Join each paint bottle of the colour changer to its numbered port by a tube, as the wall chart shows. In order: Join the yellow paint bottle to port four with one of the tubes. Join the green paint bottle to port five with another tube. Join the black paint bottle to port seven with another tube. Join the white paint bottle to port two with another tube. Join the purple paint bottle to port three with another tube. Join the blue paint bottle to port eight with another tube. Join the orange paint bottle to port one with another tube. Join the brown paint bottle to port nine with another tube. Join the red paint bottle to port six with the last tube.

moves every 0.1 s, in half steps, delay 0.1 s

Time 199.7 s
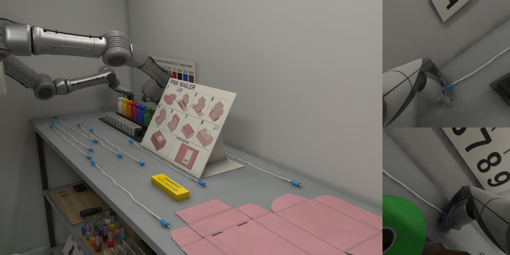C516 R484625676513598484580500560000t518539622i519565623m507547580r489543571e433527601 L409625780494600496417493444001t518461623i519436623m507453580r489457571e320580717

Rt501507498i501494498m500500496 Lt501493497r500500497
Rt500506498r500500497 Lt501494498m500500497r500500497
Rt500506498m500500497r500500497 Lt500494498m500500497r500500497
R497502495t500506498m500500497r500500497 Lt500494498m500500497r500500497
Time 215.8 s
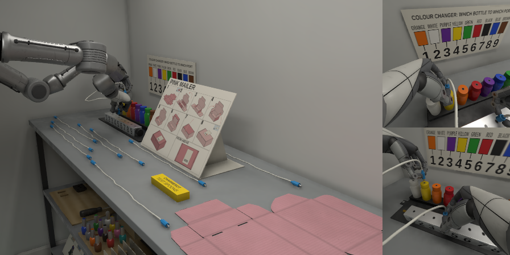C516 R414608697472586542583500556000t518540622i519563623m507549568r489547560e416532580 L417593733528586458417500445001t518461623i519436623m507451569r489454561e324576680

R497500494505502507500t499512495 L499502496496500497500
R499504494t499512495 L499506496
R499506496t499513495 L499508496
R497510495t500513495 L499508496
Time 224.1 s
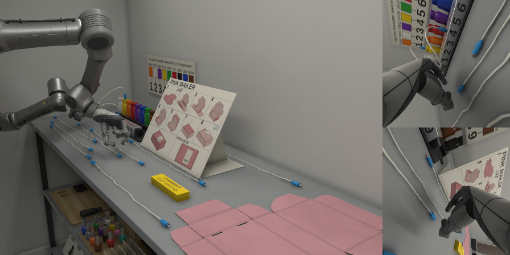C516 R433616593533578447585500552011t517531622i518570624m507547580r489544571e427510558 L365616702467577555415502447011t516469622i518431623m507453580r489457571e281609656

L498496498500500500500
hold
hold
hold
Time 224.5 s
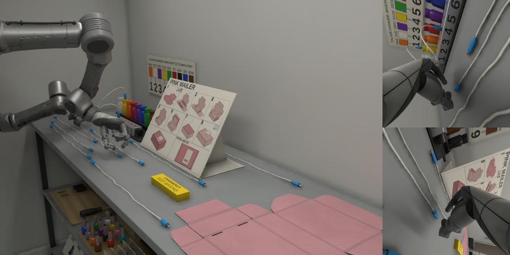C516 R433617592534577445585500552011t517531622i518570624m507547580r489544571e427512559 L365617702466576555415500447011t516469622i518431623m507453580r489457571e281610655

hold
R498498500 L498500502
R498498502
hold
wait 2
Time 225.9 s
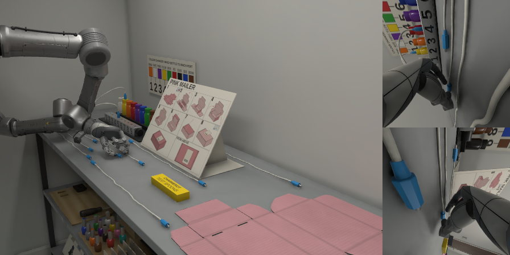C516 R433624592548551429583500555011t517531622i518570624m507547580r489544571e419525577 L364624703455551573415500447011t516469622i518431623m507453580r489457571e281609657

R498512498 L498512498
R498508498500500502500 Lt500499500
Li500500501
L500508500
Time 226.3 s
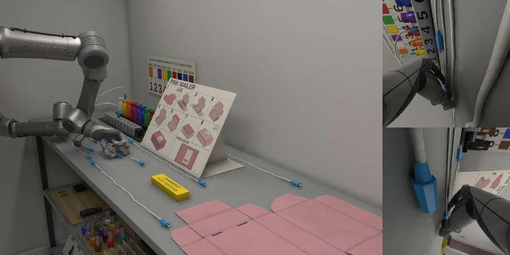C516 R433625592548551428583499555011t517531622i518570624m507547580r489544571e418526577 L364625702455550574415501448011t517468622i518430623m507452580r489457571e281609656

hold
hold
hold
Rt500501500
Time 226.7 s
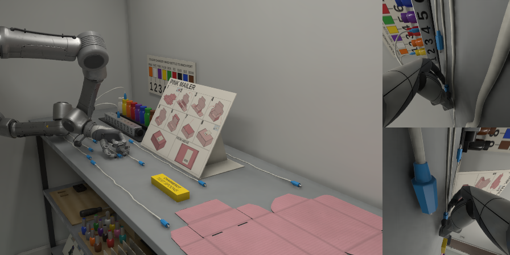C516 R433625592548551428583499555011t517531622i518570623m507547580r489544571e418526577 L364625702455550574415501448011t517468622i518430623m507453580r489457571e281609656

Rt500503500i500497500 Lt500496500i500503500
Rt501504500i501495500 Lt501495500i501505500
hold
R498508498t501505500i501495500 Lt501494500i501505500
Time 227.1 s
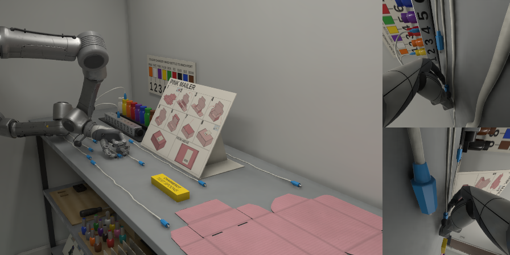C516 R433625592548551428583499555009t517533622i518569624m507547580r489544571e418526577 L364625702455550574415501448009t517467623i518431624m507453580r489457571e281609656

Ri501495500 Lt501494500i501506500
Rt501505500i501494500 Lt501494499
Rt501505500 Lt501497499i501503499
Rt501502500i501496499 Lt502486495i503514493m500500499r500500498
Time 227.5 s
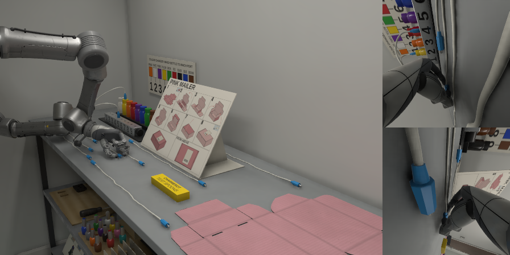C516 R433625592548551429583499555006t517536623i518568625m507547580r489544571e418526577 L364625702455550574415501448005t517464623i518433625m507453580r489457571e281609656

Rt501512495i503486493m500500499r500500499 Lt503476489i505524486m500500496r500500497
Rt502524490i505475486m500500496r500500497 Lt503471486i506528482r500500497
Rt503530485i506471481 Lt502475489i504522488m500500497r500500497
Rt503526488i505476485m500500497r500500497 Lt502476489i504521488m500500497r500500497
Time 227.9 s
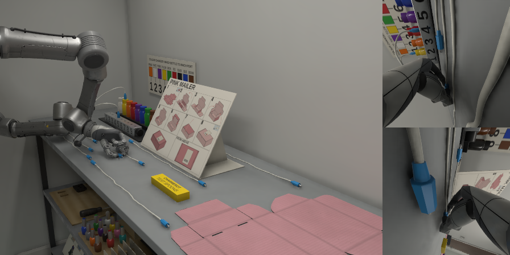C516 R433625592548551428583499555000t518540621i519563622m507547577r489544569e418526577 L364625702455550574415501448000t518460621i519437622m507452576r489457568e281609657

R498502498t503525488m500500497r500500497 L500502500t502476489m500500497r500500497
R498488498t503525488i505476486m500500497r500500497 L500490500t502478490i504520489m500500497r500499497
R498470498t503524488i505477486m500500497r500500497 L500472500t502479490m500500497r500499497
R498452498t502522490i504479488m500500497r500501497 L498452498t502481492i503517491m500500497r500499497
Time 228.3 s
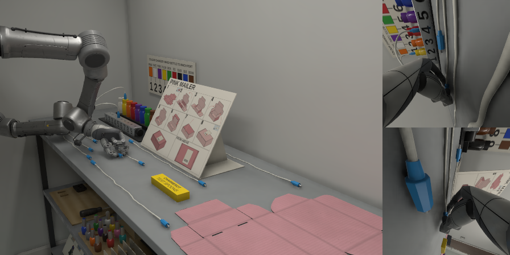C516 R434622592548551428583500555000t518539621i519562622m507547573r489544565e419523577 L365623703455551573415500448000t518460622i519437623m507452572r489456564e281609657

R496456497t501517493i503484492m500500497r500501497 L494456497t501487495i502512495m500500497r500499497
R496478497t501511496i502489495m500500497r500501497 L496476497t501493497i501507497m500500497
Rt500509497i501492496m500500497r500501497 Lt501493497i500506497m500499497r500499498
Rt500508497m500501497 Lt501493497r500498499
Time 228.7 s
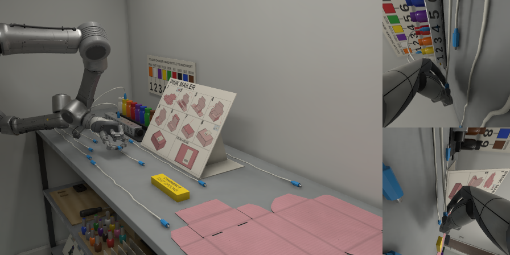C516 R433617592548551429583500556000t518539622i519563623m507547569r489545561e420519576 L364617703455551573415500448000t518461621i519437623m507452568r489455560e282609657

Rt500508497i501492497r500502499 Lt501493498
Rt500508497 Lt501492498i501508497
Rt500508498 Lt501492497m500500501
R496498497t500508497 L497498495t501491497
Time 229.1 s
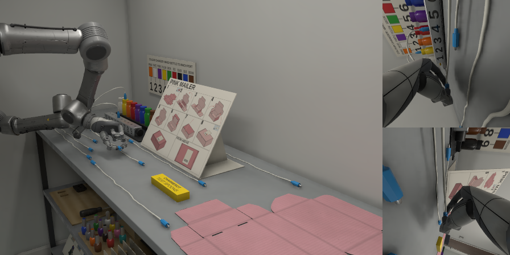C516 R433617592548551428583500555000t518539622i519563623m507548567r489547560e420519576 L364617703455551573415500448000t518460622i519437623m507451567r489453560e282609657

R498498498 Lt501492497e501496506
Rt500507498i501493497 Lt501492497
Rt500507498m500500501 Lt501493497i501507497
Rt500507498
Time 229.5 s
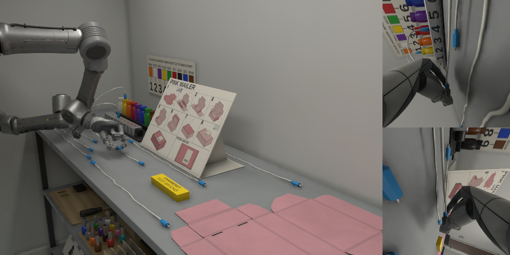C516 R433617592548551428583500555000t518539622i519563623m507548567r489547560e420519576 L364617702455551573415500448000t518460622i519436623m507451568r489453560e282608658

Rt500506498i501494497 Lt501493498
Rt500506498
R493496495502500500500t500506498 L493496495498500500500
R470482482511502506500t500506498 L463484475489502494500
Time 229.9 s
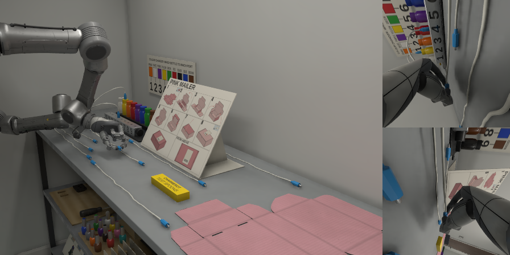C516 R433617592548552429583500555001t518539622i519563623m507548568r489547560e420518576 L364617702455551573415500448000t518460622i519436623m507451568r489453560e282608658

R446466470521502509500e519474464 L436466453482506487500
R445444474527504512500t500507498i501493497 L438444451481510479500t501492497
R457430488528506514500t500508497i501492496 L459432462484512471500t501491496i501509496
R475426505528506514500t501510496i502490495 L481428475488514468500t502489496i502510496
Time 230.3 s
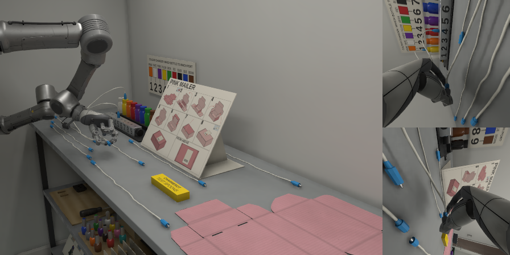C516 R423607588541567438585497553000t518539622i519563623m507548568r489547560e424509567 L353607693469566568412506454000t518460622i519437623m507451568r489453560e270611653

R484426512526504514500t500511495i502489494 L492430483493514467500t501487495i502512494e477498505
R490424515524504514500t501513495i503487493 L500430488495514465500t502485494i503514493e482496510
R492424517524504514500t501516494i503484492 L502430488495512465500t502484493i503515492e485496506
R495426523526504514500t501518493i503483491 L508430489495514465500t502484494i503515493e495498505
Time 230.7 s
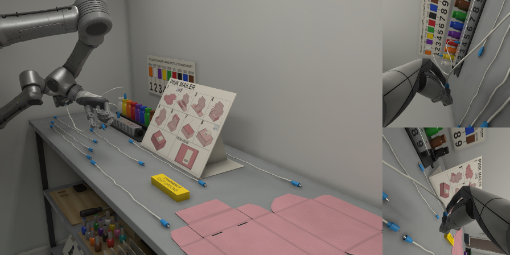C516 R420592592532581452586496550000t518539622i519562623m507548568r489547560e426495555 L354593690493575566411526462000t518460622i519437623m507451568r489453560e266611654

R501426533528506514500t501519492 L517430492493514465500t502487495i502513494e503498510
R509430548530506514500t501519492 L531434494488516468500t502486494i502514493
R517434563530504516500t501517493 L543438498484518471500t502487495i501512494
R524442576532504517500t501516494i501484492 L553446499479520477500t501493497i500507497m500500499
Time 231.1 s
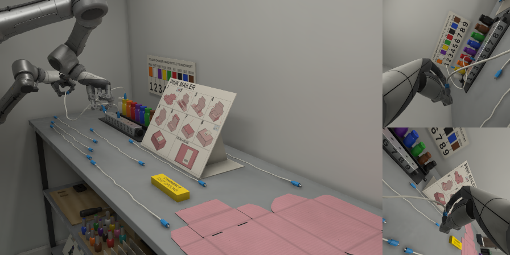C516 R420579600523591467588494547000t518540622i521562623m507548568r489547560e426486546 L360581688516578560415542468000t518460622i519437623m507451568r489453560e267611655

R530452587532504515500t501515494i500485492 L559454500476520483500t501494498i501506498
R536462592530504514500t501514494 L564462501476518486500t501492497i501507497
R537470594530504514500t502513495i499487493 L568470502475518490500t502490496i502509496
R539476596529504512500t502513495i503488494 L570476504474518496500t502489496i502510495m500500501
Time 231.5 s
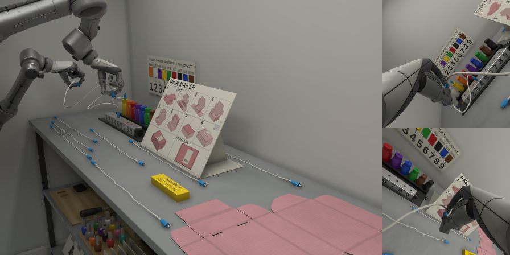C516 R428570622510599489591495542000t518539622i519562623m507548568r489547560e426485542 L376572688533585540416546472000t518460622i519437623m507451567r489453560e283607662

R539484596527504512500t501513495i502488494 L570480504474516498500t502488496i502511495
R539488596527504512500t501513495 L570486506474516500500t502487495i502513494
R539492596525502512500t501513495 L570490506473516502500t502487495
R539496594525502510500 L570494506473516504500t502487495i502512495
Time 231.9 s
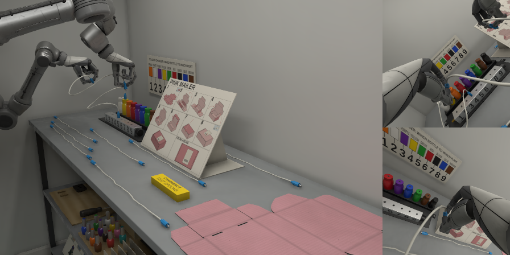C516 R436567644501600506592497539000t518539622i519562623m507548568r489547560e427490548 L392569688536591519412540474000t518460622i519437623m507451568r489453560e297601667

R540500592525504510500 L570498506473516504500t502488495i502511495
R538504590525504510500t501512495i502489494 L568506505473516504500t502489495
R536510588525504510500 L566512505471516504500i502510495
R535518584527504510500 L564524507471514506500t502489496
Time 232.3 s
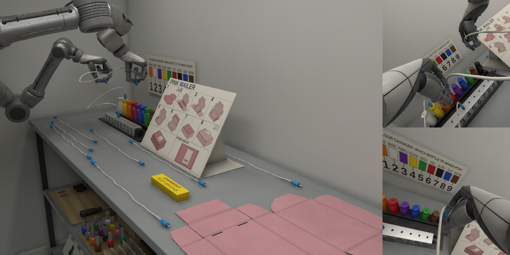C516 R445567664493597523593498536000t518539622i519562623m507548568r489547560e426499557 L406570689533594495408531478000t518460622i519437623m507451568r489453560e309594671

R532528577527504510500t501513495i502488494 L560536506468514510500i502511495
R528540562523502507500t502515494i503487493 L550554505468512512500t502488495i502512494e516472529
R520548547521502507500t502515494i503486493 L538568505470510512500e502478531
R510554528517504506500t502515494 L519578509476506513500
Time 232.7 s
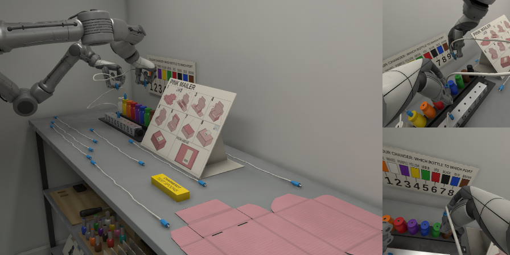C516 R451574679487592538594499534000t518540622i520562623m507548568r489547560e425510565 L418581689523593471403518481000t518460622i519437623m507451568r489453560e313588675

R503556508514504504500t501515495 L507578505478504511500
R498558498510502503500t501515494 L502580500480502511500
R497556495510500503500t501512495i501488494 L500580500482502512500
R499556496508500503500t501507497i500493497m500500499 L500580502484502512500
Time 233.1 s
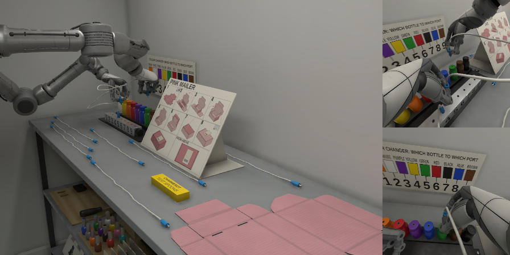C516 R451586680485588545594500533000t518540622i520562623m507548568r489547560e425519565 L419598689514589457402507482000t518460622i519437623m507451568r489453560e313589674

R498550498508502503500t500505498i499495498 L499572504484502512500
R498532498 L498544502491502509500
Rt501507498i501494497 L498514500
Rt500507498 Lt501489496i502511495
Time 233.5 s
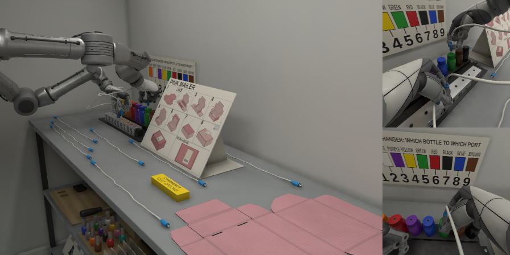C516 R452593680483586548595500532001t518539622i519563623m507548567r489547560e425524565 L419608690508586450401499484000t518460622i519437623m507451568r489453560e313588674

Rt500507498 Lt500494498i501507497
Rt501507498 Lt500495499i501506498
Rt500507498m500500501 Lt500495498
hold
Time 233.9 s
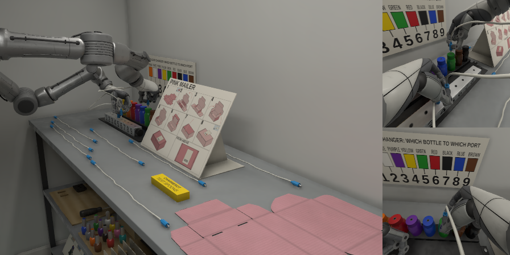C516 R451593680484586548595500532001t518539622i519563623m507548567r489547560e424524565 L419608690508586450401500483001t518461622i519437624m507451568r489453560e313588674

hold
L500496498
Rt500506498 Lr500501501
hold
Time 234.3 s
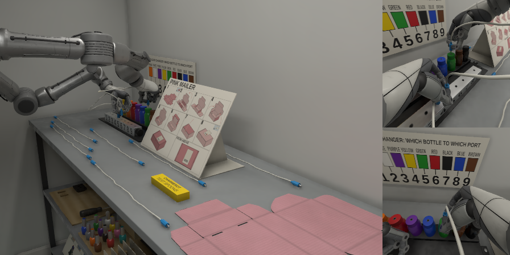C516 R451593680484586548595500532001t518539622i519563623m507548568r489547560e424524565 L419608690508586450401500483001t518461622i519437624m507451568r489453560e314588674

Rt500506498
Rt500506498
Rt500506498
R496500497t500506498 L496500497498500498500
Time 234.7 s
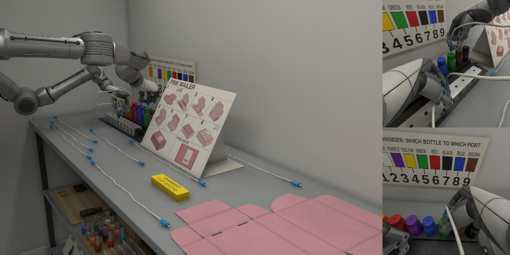C516 R451593680484586548595500532001t518539622i519563623m507548568r489547560e425524565 L419608690508586450401500483001t518461622i519437624m507451568r489454561e314588674

R496502499t500506498 L496504497497500495500
R498506500t500506498 L496508497
R498508500t500506498 L496510499
R498510498t500506498 L498512500
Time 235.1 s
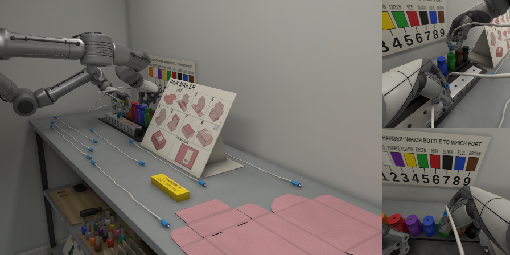C516 R451594681484586548595500532001t518539622i519563623m507548568r489547560e424524565 L419609689510585449401501483001t518461622i519437624m507451568r489454561e313589674

R497510495t500506498 L498512498
R497508495t500506498 L498508498
Rt500507497i501493497 Lt500492498i501507497
Rt500510497i501491496 Lt501490497i502510496
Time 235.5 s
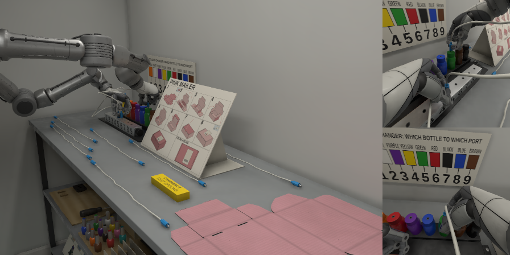C516 R451596680484586548595500532000t518539622i519563623m507548568r489547560e424526565 L419611689510585449401501483000t518461622i519437623m507451568r489454561e313589674

Rt500512496i502489495 Lt501488496i502511495
Rt500515495i502486493 Lt501487495i502512494r500499499
R498502498t500516494i502484492 L498502498t501486495i502513494
Rt501518493i503484491 Lt501486495
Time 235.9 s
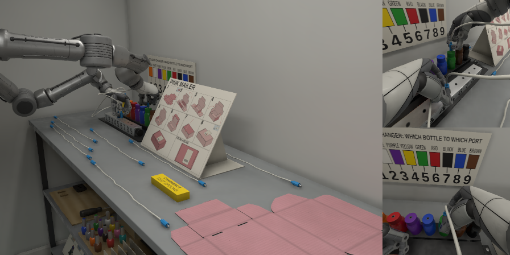C516 R451596680484586548595500532000t518539622i519562623m507548568r489547560e424526565 L418611689510585449401501483000t518460622i519437623m507451568r489453560e313589674

Rt500517493i503484492 Lt501487495
Rt500516493i503485492 Lt501487495
Rt500516494i503485493 Lt501487495i502512494
Rt500516494i503486493 Lt501487495
